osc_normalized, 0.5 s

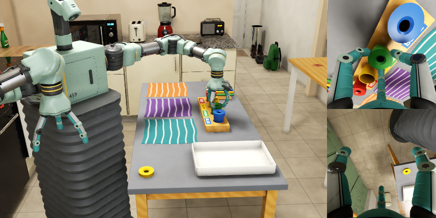R 341 -250 251, 0 0 -100, 0 100 0, 142, tips 0 -82 147, 71 41 147, -71 41 147. L 360 589 81, 1 0 -100, 23 -97 0, 52, tips 0 31 146, 31 -19 146, -30 -18 146. Base. Camera 1195 -689 739, -62 67 -41, 74 67 -3

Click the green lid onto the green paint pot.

[0.004, 0.007, 0.000, 0.000, 0.000, 0.000, -1.00, 0.000, 0.000, 0.000, 0.000, 0.000, 0.000, 0.000, 0.000, 0.000, 0.003, 0.006, 0.111, 0.000, 0.000, 0.000, 0.47, 0.000, 0.000, 0.000, 0.000, 0.000, 0.000, 0.000, 0.000, 0.000, 0.000, 0.000, 0.000]
